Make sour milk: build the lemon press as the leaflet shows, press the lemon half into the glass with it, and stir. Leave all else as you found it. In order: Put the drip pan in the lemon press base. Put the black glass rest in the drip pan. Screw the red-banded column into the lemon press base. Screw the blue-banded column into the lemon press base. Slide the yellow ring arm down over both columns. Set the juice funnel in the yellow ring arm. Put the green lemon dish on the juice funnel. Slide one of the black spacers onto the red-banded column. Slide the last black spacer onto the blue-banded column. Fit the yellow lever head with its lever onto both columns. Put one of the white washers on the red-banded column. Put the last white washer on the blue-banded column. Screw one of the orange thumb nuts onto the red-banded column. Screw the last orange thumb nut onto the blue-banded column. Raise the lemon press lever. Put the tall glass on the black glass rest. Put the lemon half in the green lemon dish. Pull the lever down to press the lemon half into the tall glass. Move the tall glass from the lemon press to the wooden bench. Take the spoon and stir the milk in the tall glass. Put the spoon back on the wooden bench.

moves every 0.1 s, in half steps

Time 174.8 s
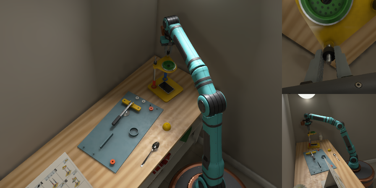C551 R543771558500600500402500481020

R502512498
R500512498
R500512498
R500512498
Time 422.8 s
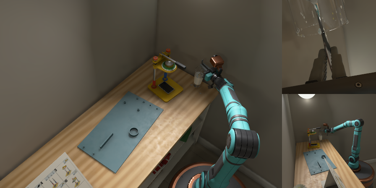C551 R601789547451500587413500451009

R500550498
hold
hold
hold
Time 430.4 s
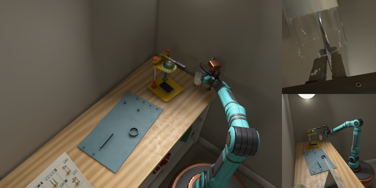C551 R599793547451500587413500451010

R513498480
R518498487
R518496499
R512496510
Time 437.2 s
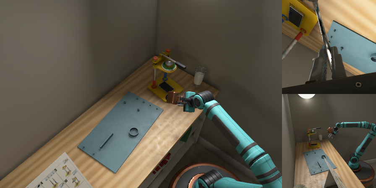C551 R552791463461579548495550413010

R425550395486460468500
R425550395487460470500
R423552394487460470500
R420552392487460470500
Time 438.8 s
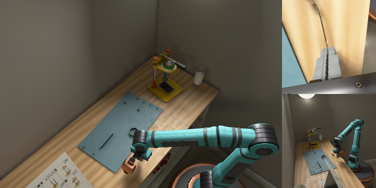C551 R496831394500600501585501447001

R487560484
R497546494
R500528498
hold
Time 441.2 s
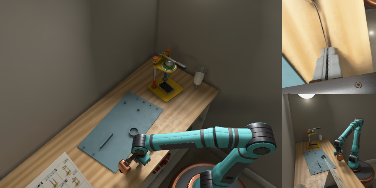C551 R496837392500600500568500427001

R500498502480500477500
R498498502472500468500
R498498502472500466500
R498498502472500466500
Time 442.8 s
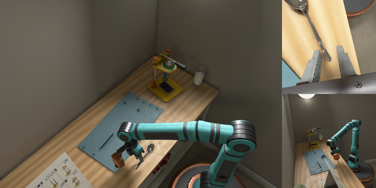C551 R495826393529592475563462432028

R488398510500500500540
R475392523500500500540
R465394530500500500522
R467410530
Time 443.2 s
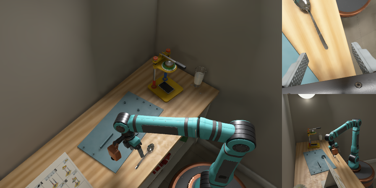C551 R490809397529592475563462432080

R474430525
R488456514
hold
hold
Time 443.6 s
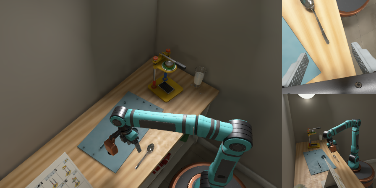C551 R488802399529592475563462432080

hold
hold
hold
hold
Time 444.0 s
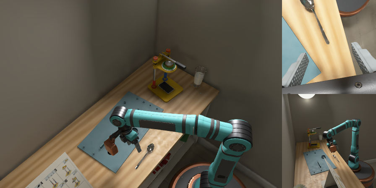C551 R488802399529592475563462432080

hold
hold
hold
hold
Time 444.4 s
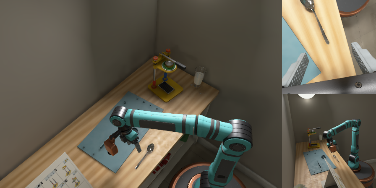C551 R488802399529592475563462432080

hold
hold
hold
hold
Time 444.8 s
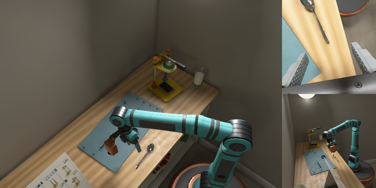C551 R488802399529592475563462432080

done
